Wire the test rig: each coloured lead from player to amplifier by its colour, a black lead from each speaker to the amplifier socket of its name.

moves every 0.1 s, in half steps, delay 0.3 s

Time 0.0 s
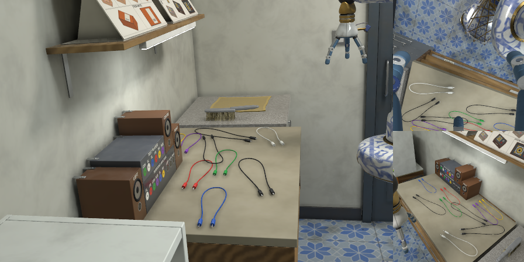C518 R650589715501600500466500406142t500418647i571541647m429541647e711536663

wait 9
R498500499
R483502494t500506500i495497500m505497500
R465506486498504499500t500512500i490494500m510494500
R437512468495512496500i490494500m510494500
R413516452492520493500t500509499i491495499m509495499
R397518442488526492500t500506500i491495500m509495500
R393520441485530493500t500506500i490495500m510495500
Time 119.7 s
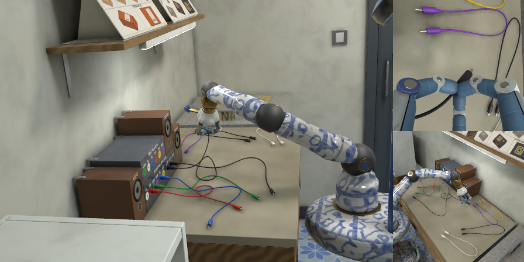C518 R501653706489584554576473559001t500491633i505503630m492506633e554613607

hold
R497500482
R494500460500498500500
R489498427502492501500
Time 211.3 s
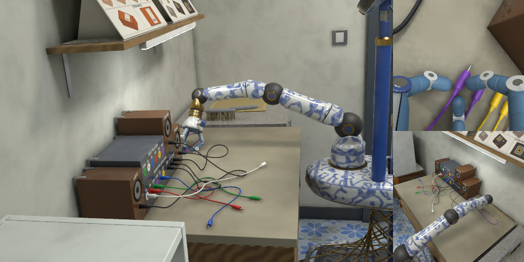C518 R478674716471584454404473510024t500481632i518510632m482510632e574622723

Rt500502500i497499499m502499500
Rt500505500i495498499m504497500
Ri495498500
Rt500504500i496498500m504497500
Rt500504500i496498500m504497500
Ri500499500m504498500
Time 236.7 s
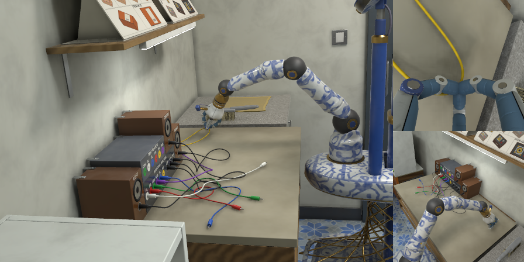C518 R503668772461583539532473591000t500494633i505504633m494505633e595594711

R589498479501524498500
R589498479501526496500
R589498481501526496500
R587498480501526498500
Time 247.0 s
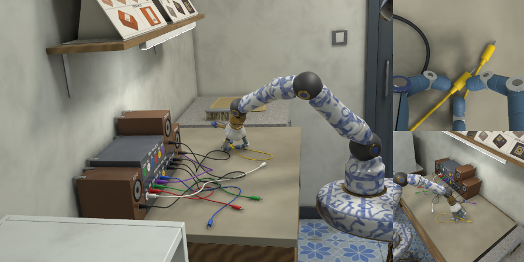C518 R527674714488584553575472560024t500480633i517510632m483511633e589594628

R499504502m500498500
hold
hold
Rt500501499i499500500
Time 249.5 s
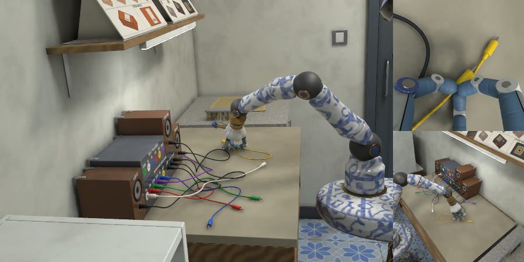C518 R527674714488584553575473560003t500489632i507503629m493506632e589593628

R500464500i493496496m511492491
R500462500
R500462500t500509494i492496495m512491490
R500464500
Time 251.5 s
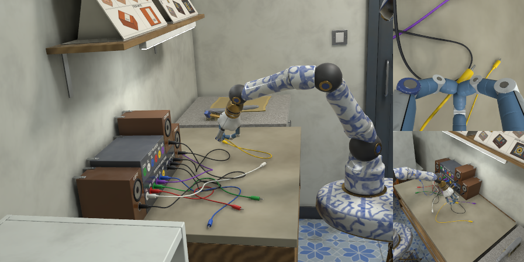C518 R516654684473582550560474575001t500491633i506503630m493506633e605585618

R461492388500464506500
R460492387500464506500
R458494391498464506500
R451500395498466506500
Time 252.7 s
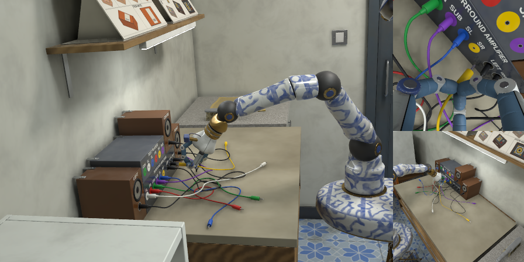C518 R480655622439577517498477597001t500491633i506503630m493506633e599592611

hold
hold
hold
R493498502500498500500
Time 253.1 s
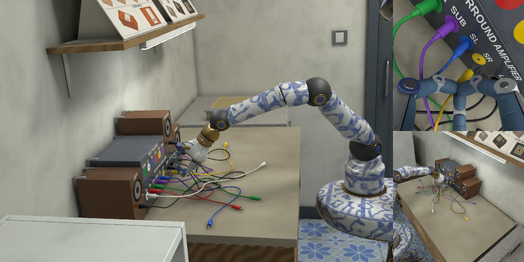C518 R474661623438577514494477597001t500491633i506503630m493506633e593596612

R489498503499496502500
R487500506
R488500504
R491502503
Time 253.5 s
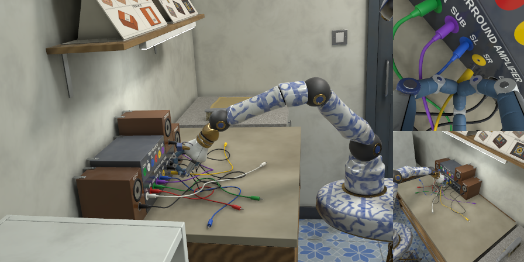C518 R473661623437577514493477597001t500491633i506503630m493506633e592596613

R492504506
R494504506
R494506504
R495504503
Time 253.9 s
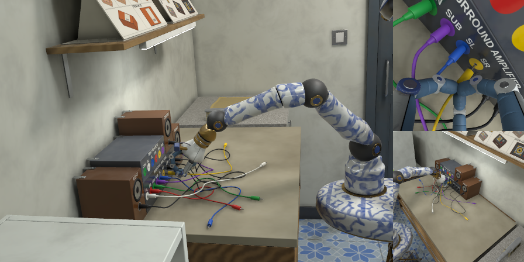C518 R471662624437576513493477597001t500491633i506503630m493506633e590597614

R495500503
R493498502
R493498502
hold
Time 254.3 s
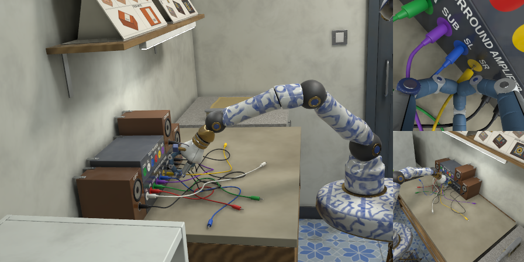C518 R470663625437576513493477597001t500491633i506503630m493506633e589598614

R496498501
hold
hold
R504498501
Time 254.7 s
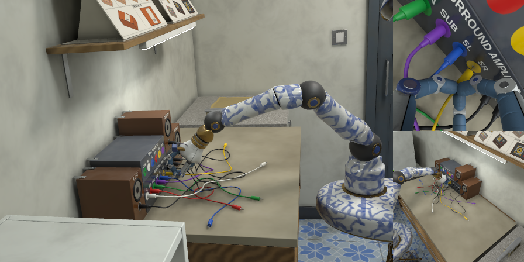C518 R469662625437577513493477597001t500491633i506503630m493506633e588599615

R511498497
R517496493
R520492492
R513492494
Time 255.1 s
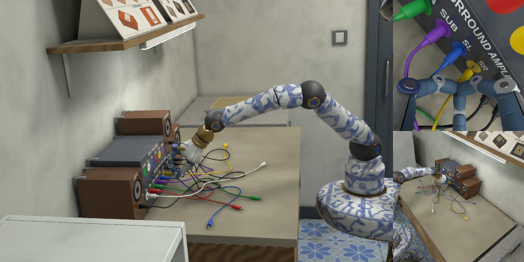C518 R470662625437576513493478597001t500491633i506503630m493506633e589598615

hold
hold
R500500500
hold
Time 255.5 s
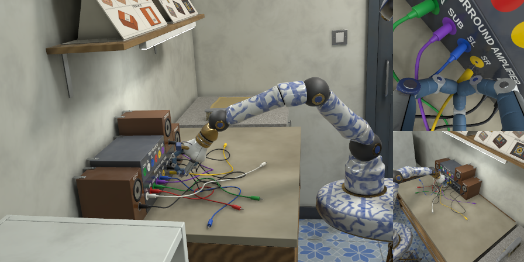C518 R473661623437576513493478597001t500491633i506503630m493506633e592596614

R497500501
R493500502
R491502503
R491504503
R492504504
R494504504
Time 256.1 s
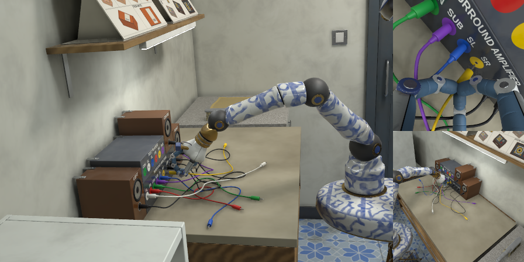C518 R472661623437576513493477597001t500491633i506503630m493506633e591596614

R494504504
R495502503
R495500503
R493498502
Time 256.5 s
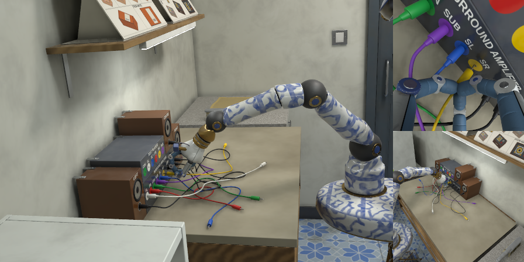C518 R470662624437576513493477597001t500491633i506503630m493506633e589598614

hold
R496498501
hold
hold
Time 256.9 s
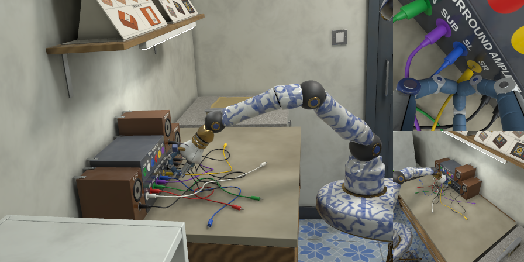C518 R469662625437576513493477597001t500491633i505503630m493506633e588599615

R503500499
R509498497
R516494495
R522492492
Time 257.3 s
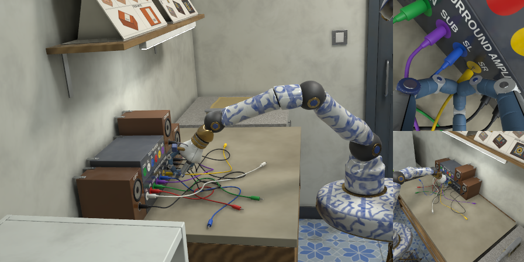C518 R469662624437577513493477597001t500491633i505503630m493506633e588599615

R515494494
hold
hold
R494500500500502494500
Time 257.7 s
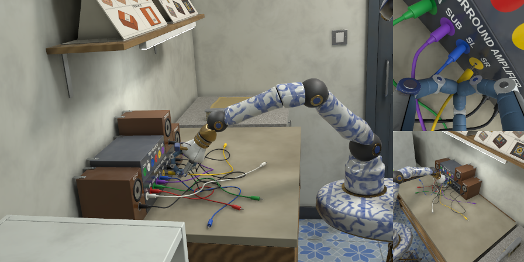C518 R472662623437576513493478597001t500491633i505503630m493506633e591596614

R491500501499504489500
R491502503499502491500
R492502504497502495500
R492502504
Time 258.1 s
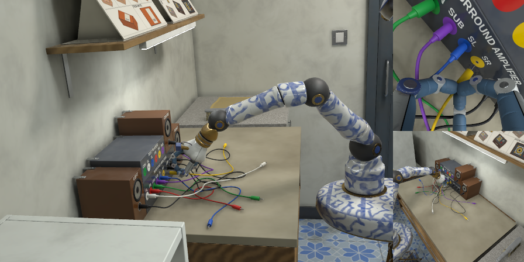C518 R472661623438577513493478597001t500491633i505503630m493506633e591597614

R494504506
R494504506
R494506504
R495504503
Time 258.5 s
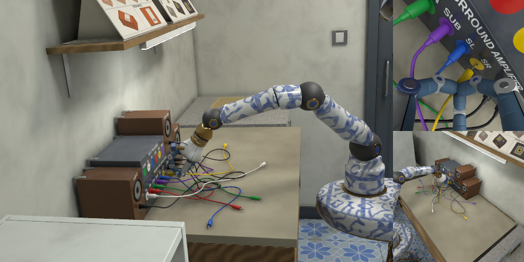C518 R471662624442580513494479598001t500491633i505503630m493506633e587599615

R495502503
R491500501
R491498501
R493498502
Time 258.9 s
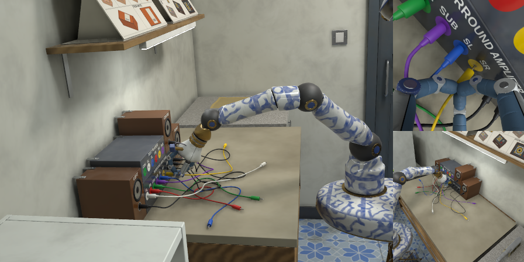C518 R470663625442580513494479598000t500491633i505503630m493506633e586600615

hold
hold
R495500503t500516488i484491486m520486480
R492502504t500523479i477487473m527482466
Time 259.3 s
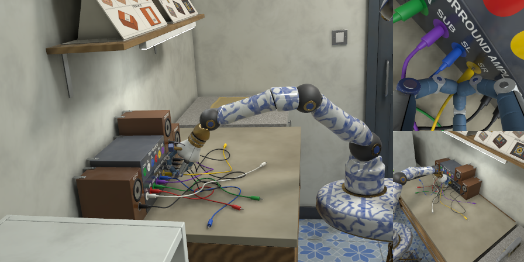C518 R469663625442580513494479598000t500491633i505503630m493506633e585601615

R488502504t500524478i476486472m528482464
R486502504
R482504504i476486472m529481464
R479504506
R479506506
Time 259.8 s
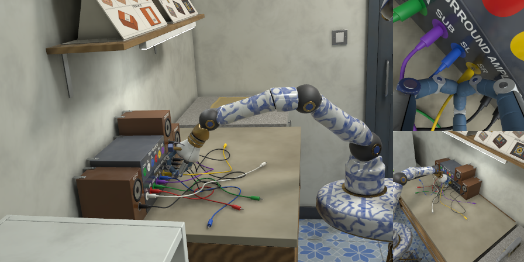C518 R468663625442580513493479598000t500491633i505503630m493506633e585602616

R479508506
hold
hold
R487504506
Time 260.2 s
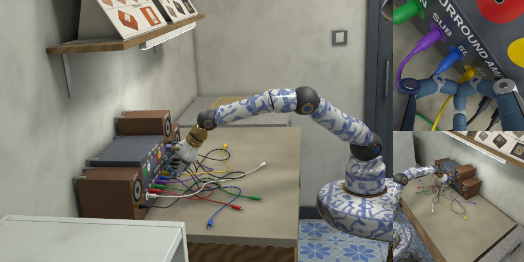C518 R467663625442580513493479598000t500491632i504503629m493506633e583603616

R494502504
R499500504
R501500503m529481463
R501500503
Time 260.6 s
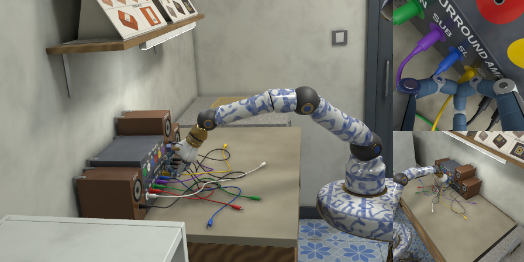C518 R467663625442580513493479598000t500491632i504503629m493506634e583603616

Rt500524478
hold
hold
Rt500521481i478487476m526482467
Rt500510491i490494490m514489483
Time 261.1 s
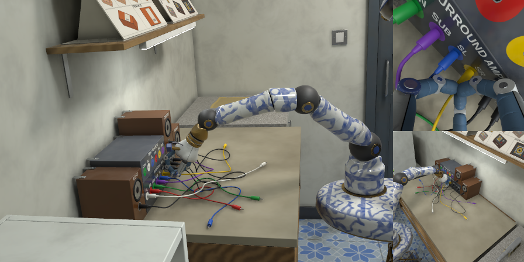C518 R467663625442580513494479598000t500491633i505503630m493507634e584602616

Rt500494499i506503501m497499496
Rt500489501i512507503m489504499
Rt500488501i514509503m488504499
Rt500489501i512507503m491504501
Rt500491501i506504502m496502501
Rt500493501i503502502
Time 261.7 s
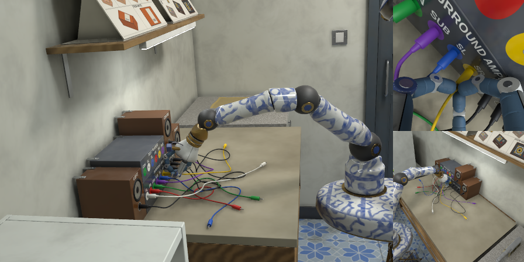C518 R467663626442580514494479598010t500485632i510505630m489507631e584602616

R501500496
R504500495t500495502i503502502
R509498492i503502502
R516492491
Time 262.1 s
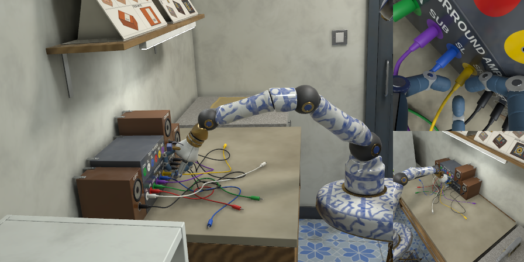C518 R467663626442580514494479598023t500480631i516509631m483510632e584602616

R522484491t500497502i500500501
R528474492i499499500
R527470494t500502500i499499499
R523468495t500504499i499499499
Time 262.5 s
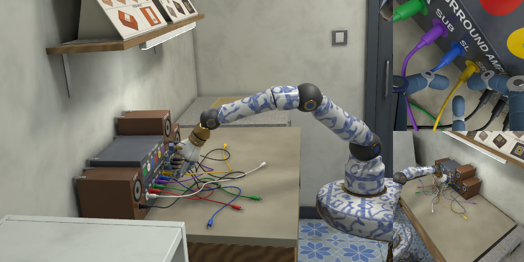C518 R470662625442580513494479598028t500476633i519511633m482510633e586601615

R516478497t500504499
hold
hold
Rt500501500
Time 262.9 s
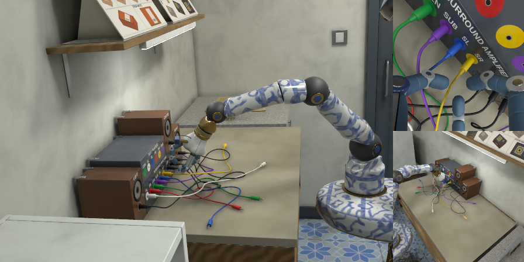C518 R475656624442580513494479598026t500478633i518510633m482510633e592596615

R500498500
R503490505
R504478512
R510456527500504500500
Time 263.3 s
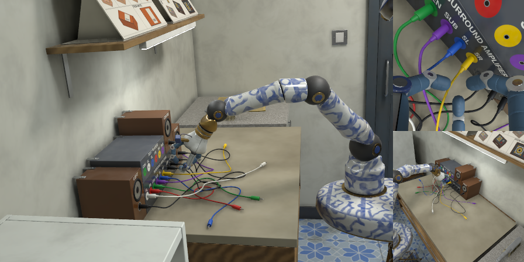C518 R475655623442580513494479598025t500480633i518510633m482510633e592595615

R517430544501512498500
R525418563501518498500
R530426580503522499500
R534442594503524499500
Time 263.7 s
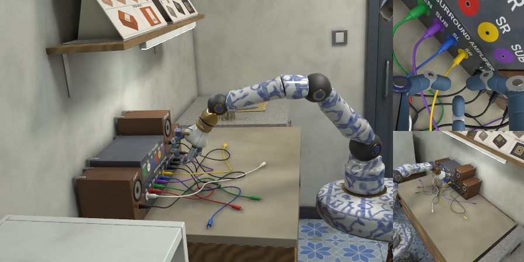C518 R477648628442580515496479598024t500480633i518510633m482510633e594593616

R539470604501526496500
R542494609501528496500
R543506611501530496500
R543512611503530497500
